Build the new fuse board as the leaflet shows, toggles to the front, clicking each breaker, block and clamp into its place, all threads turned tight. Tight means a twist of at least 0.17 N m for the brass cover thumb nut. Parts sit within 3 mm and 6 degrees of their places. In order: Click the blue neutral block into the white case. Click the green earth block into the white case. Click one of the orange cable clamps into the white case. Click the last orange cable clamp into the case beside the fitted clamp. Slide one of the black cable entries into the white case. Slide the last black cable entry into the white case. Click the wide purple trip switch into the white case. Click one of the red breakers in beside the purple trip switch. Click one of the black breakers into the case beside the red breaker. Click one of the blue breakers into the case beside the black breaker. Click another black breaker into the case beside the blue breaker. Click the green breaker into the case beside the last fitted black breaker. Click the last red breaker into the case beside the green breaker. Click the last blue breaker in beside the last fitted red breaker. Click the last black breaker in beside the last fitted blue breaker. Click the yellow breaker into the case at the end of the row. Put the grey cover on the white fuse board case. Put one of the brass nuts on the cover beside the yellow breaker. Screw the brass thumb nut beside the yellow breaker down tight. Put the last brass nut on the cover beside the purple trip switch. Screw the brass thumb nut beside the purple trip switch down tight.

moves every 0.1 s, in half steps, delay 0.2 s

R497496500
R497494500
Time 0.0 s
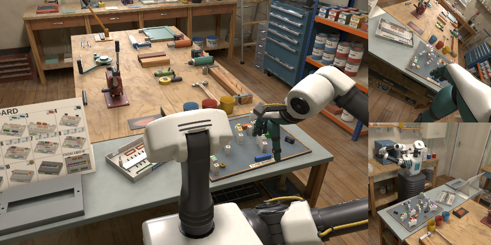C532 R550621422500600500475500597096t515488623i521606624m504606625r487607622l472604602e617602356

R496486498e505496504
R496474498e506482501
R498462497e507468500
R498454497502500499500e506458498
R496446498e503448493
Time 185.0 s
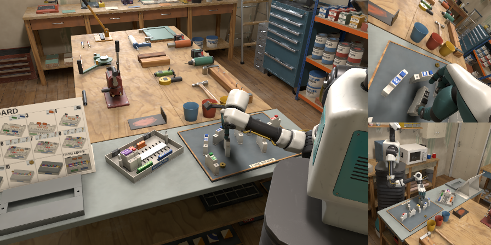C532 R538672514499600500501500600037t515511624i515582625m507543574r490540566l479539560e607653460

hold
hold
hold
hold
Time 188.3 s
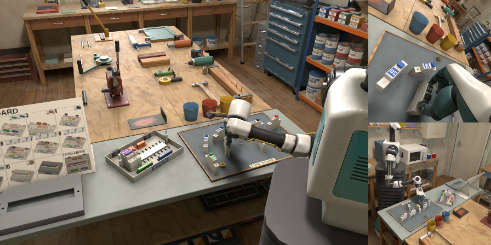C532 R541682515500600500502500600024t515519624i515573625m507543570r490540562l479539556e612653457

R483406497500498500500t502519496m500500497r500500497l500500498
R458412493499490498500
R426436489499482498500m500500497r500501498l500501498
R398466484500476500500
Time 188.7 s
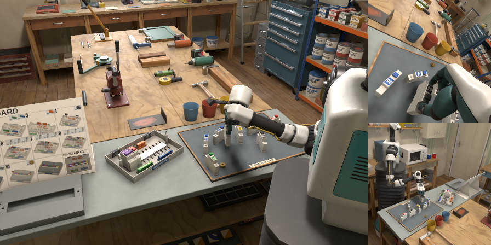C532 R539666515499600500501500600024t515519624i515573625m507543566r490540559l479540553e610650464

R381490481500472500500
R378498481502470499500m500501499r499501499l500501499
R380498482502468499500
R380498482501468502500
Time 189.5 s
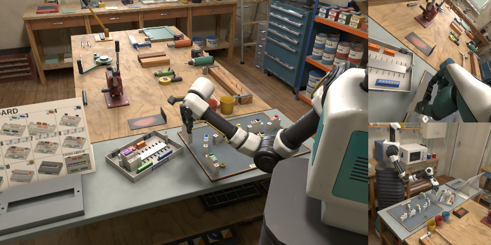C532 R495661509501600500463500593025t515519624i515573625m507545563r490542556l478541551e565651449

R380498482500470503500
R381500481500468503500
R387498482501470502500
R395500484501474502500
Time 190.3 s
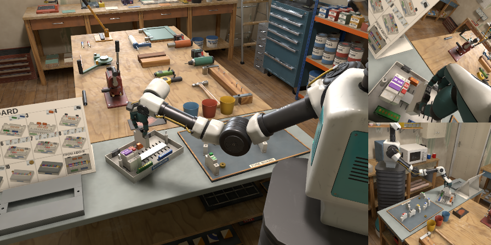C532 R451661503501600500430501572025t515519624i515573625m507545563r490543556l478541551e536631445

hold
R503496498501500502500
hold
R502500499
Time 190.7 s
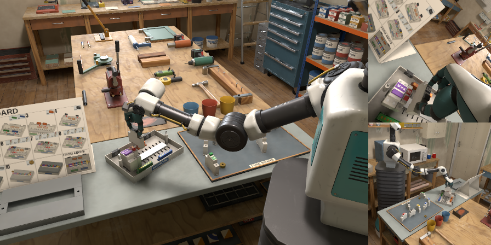C532 R447662503500600500428500570025t515519624i515573625m507545563r490543556l478541551e533627446

R500516500
R501538502501498502500t500520496
R502558499
R500570497
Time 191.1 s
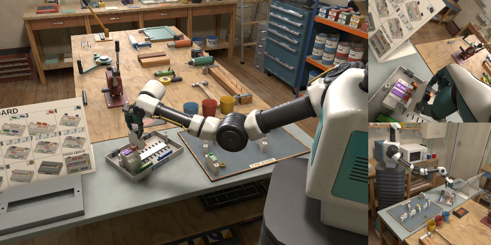C532 R447664503500600500428500570025t515519624i515573625m507545563r490543556l478541551e533627446

R499564496
R499548496
R499532496
R502526496
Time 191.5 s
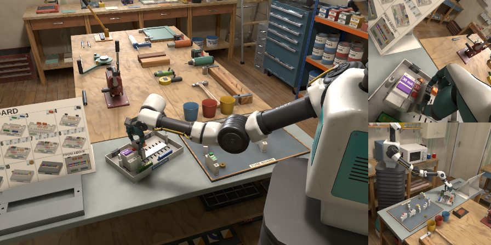C532 R447677503499600500428499569025t514519624i515573625m507545563r490543556l478541551e534629446

R502522496
R503528498
R504536499
R507542500
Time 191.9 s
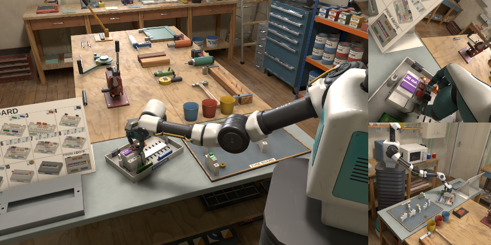C532 R446681503498600501428498569026t514518624i515572625m507545563r490543556l478541551e534628446

R506540498t503521496
hold
hold
R506522498
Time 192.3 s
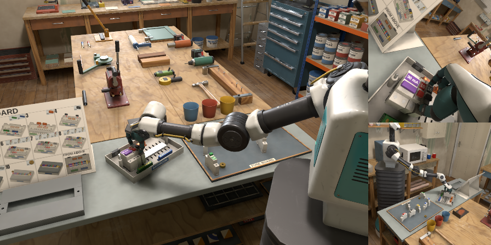C532 R446682503498600501428498569026t514517624i515571624m507545563r490543556l478541551e533627446

R506510498
R503498498
R503490498
R503490498
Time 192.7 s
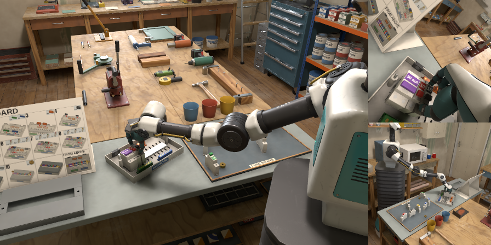C532 R446682503499600501428499569026t514517624i515571624m507545563r490543556l478541551e533627446

hold
hold
hold
hold
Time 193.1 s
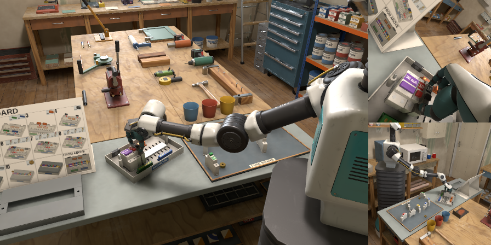C532 R446682503499600500428499569026t515517624i515572625m507545563r490543556l478541551e534628446

hold
Rt501520496
R502494496
R504492495
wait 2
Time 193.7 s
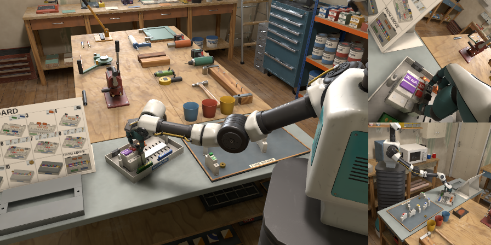C532 R446681503499600500428499569026t515517624i515572625m507545563r490543556l478541551e534628446

hold
R502490499
R503484498
hold
R505492497
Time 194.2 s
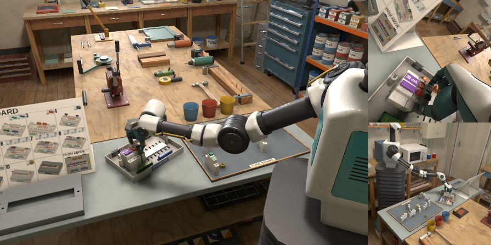C532 R446681503499600500428499569026t515517624i515572625m507545563r490543556l478541551e534629446

hold
hold
hold
R500500500492502506500
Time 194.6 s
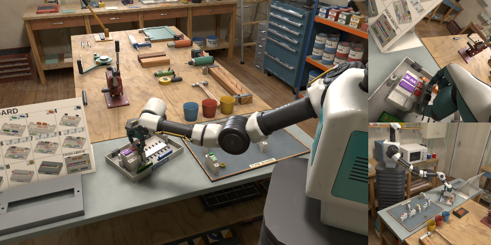C532 R447680503499600500428499569026t515517624i515572625m507545563r490543556l478541551e535629446

R500506500485504513500
R502512499488504511500
R503516498
R502516496
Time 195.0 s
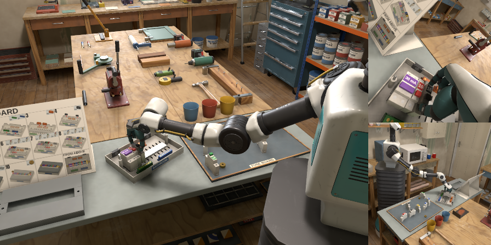C532 R446681503494600494429500570026t515517624i515572625m507545563r490543556l478541551e535630447

R502520496
R500526497
R501532494
R501532494
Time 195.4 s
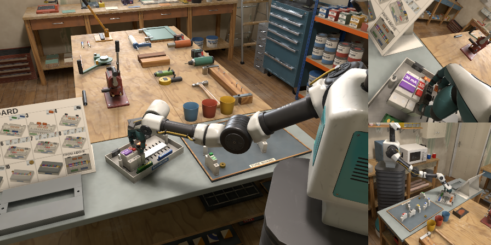C532 R447682503492600494429499571026t514517624i515571624m507545563r490543556l478541551e536630447

hold
R500532493499500498500
hold
R501532492
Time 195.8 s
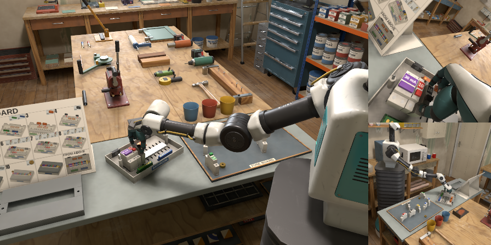C532 R447683503492599494429499571027t514516624i515570624m507545563r490543556l478541551e535629448

hold
hold
R503520493
R503508493
R501498494
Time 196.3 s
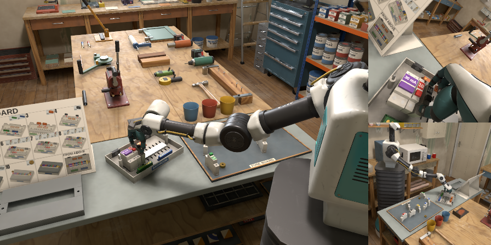C532 R447683503492599494429499571027t514516624i515570624m507545563r490543556l478541551e535629448

R500488493
R501488494
hold
hold
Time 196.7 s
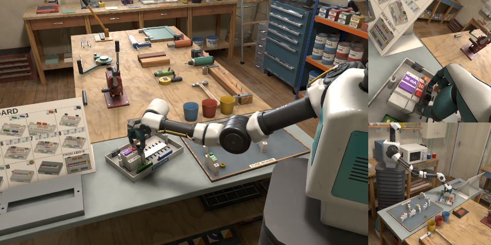C532 R446682503493600493429500571026t514517624i515571625m507545563r490543556l478541551e536630447

hold
hold
R500490497
R499484496
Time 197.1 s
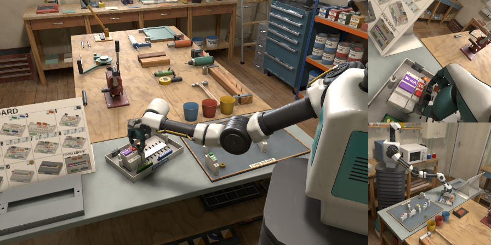C532 R447681503493600494429499571026t514517624i515571625m507545563r490543556l478541551e536631447

hold
hold
hold
R504502499498502501500
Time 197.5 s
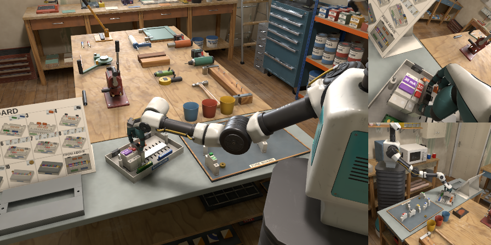C532 R446680503493600494429499571026t514517624i515571625m507545563r490543556l478541551e536630447

R506508501497502502500
R504514499
R502514499498500501500
R500516497
R502522496
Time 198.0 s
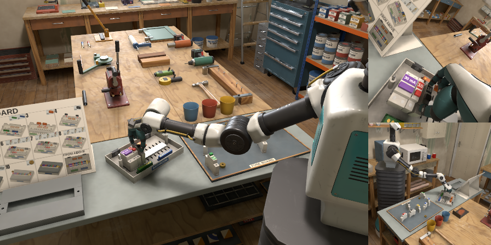C532 R447682503492599492430500571026t514517624i515571625m507545563r490543556l478541551e537631447

R502526496
R505530497
R505528497
hold
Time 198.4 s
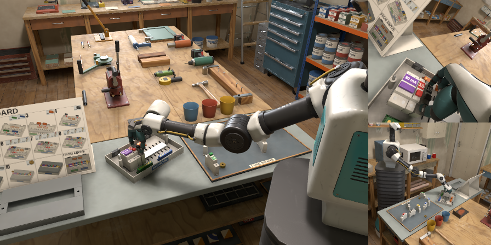C532 R446683503491599492430499571026t514517624i515571625m507545563r490543556l478541551e536630448

hold
R505514497
R505504497
R502496496
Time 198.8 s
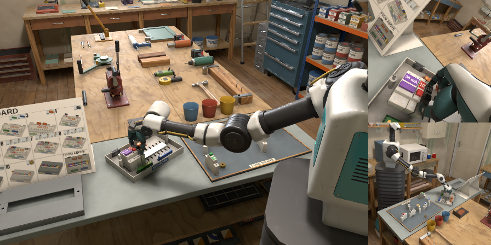C532 R446684503491599492430499571026t514516624i515570624m507545563r490543556l478541551e536629448

R502490496
R502488496
hold
hold
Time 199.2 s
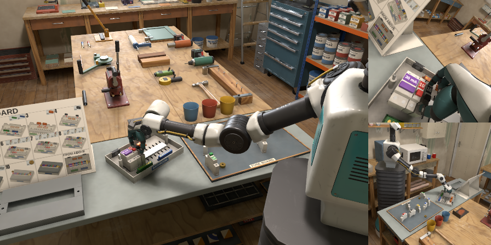C532 R446683503492599492430500571026t514516624i515571624m507545563r490543556l478541551e536630448

R502492496t502516498i502487498
R502494499t501505499i501496499
R502496499t500499500i500501500
Rt500497500i500503500
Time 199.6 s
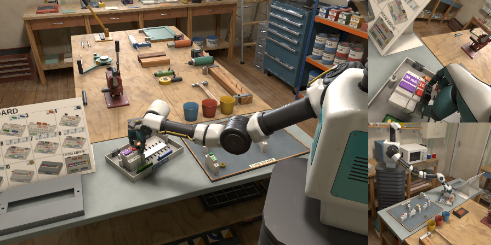C532 R447683503491599492430500571027t514517624i515572625m507545563r490543556l478541551e537631448

Rt500495500i500505500
R502494496t501494500i500509500m500499505r500498504l500500503
R502484496t501497500m500500506r500499504l500499503
R505468497500498500500m500500506r500498507l501498506
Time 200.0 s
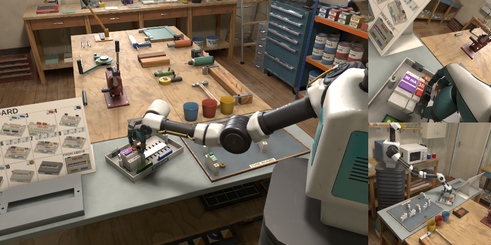C532 R447683503491599492430500571033t514512624i515576625m507545563r490543556l478541551e536630448

R522454504500490500500t500501500m500500506
R546448514502478499500r500499505l500500503
R579462525503462498500m500499503r500500502l500500502
R602480533503448498500r500500502
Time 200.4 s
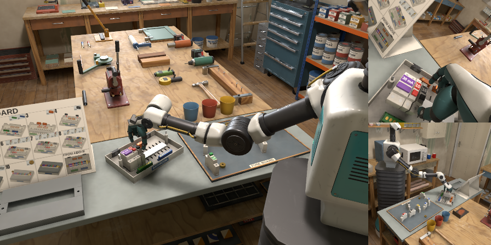C532 R449677504492599492427500568038t515510624i515582625m507544572r490540564l479539557e538632448

R615494538503442498500m500500501
R618494539503440498500l500500501
R617496537503440498500
R616494536503440498500
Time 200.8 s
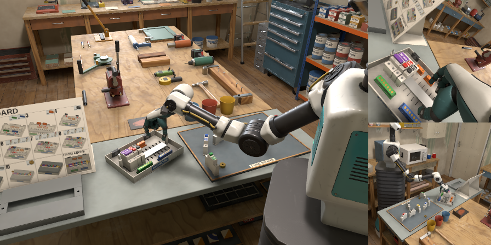C532 R469674511496600493408499540037t515511624i515582625m507544574r490540566l479539559e554641457

R616494536503440498500
R617494537502440499500
R620494538502440499500
R620494538503440500500
